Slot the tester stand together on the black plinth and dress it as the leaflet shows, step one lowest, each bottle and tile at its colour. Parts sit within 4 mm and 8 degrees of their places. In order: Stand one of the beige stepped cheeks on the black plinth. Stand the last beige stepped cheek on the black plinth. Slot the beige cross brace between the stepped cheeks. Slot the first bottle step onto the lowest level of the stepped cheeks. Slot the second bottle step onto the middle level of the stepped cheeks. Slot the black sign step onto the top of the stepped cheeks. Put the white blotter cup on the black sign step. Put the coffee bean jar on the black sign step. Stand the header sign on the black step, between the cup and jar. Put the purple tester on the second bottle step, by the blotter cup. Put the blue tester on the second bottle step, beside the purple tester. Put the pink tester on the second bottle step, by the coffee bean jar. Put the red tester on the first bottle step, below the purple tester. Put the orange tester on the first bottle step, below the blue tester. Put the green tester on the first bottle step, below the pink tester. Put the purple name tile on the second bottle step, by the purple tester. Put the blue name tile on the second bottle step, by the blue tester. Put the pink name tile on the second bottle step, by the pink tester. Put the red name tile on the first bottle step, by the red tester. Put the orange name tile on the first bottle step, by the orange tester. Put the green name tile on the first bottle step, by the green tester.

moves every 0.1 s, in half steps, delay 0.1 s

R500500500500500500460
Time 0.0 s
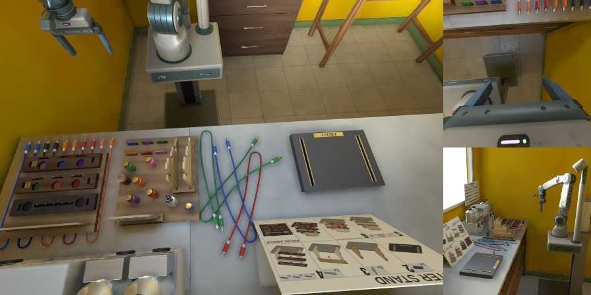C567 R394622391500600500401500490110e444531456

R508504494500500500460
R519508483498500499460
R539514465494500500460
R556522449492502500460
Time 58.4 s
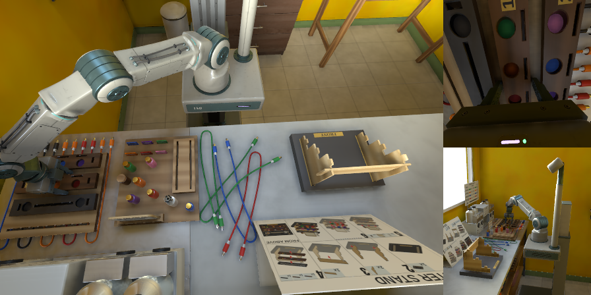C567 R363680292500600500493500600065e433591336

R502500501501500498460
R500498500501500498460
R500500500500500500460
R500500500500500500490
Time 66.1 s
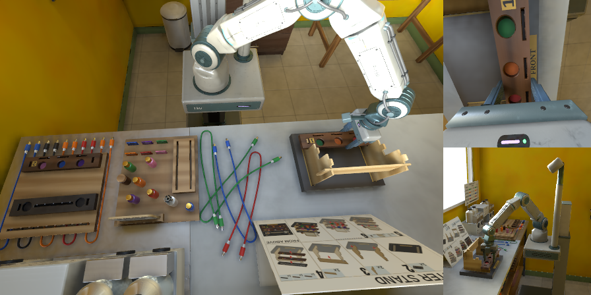C567 R621669333500600501493499600056e558563373

hold
R500504500500500500510
hold
hold
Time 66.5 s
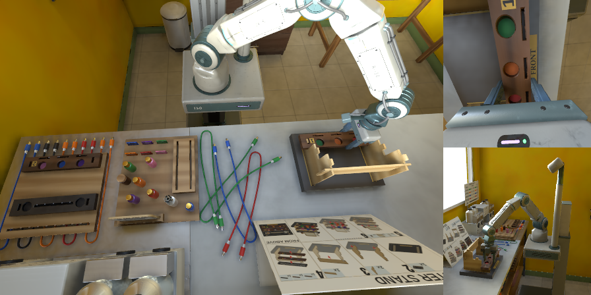C567 R621669333500600501493499600066e558564373

hold
hold
hold
R498480499
R494458498
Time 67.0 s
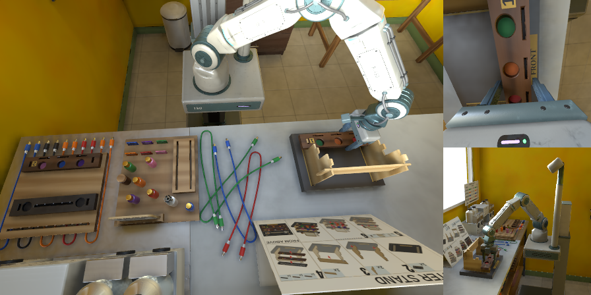C567 R621668333500600501493499600066e558563373

R473440494
R445436489
R418438481
R402448479
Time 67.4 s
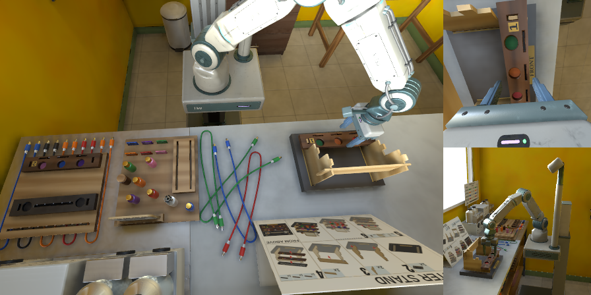C567 R611655330500600501493499600066e548554375

R392458478
R389464475
R387472474
R385482472
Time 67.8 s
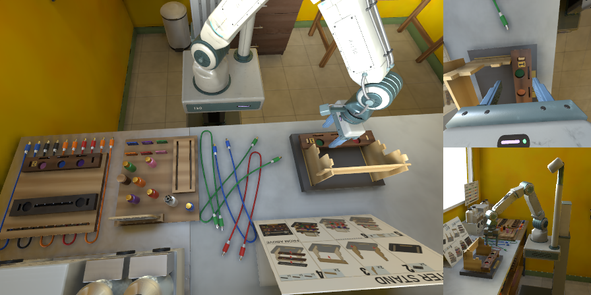C567 R588648325501600501493499600066e533543377

R385492472
R385500472
R385506472
R385508472
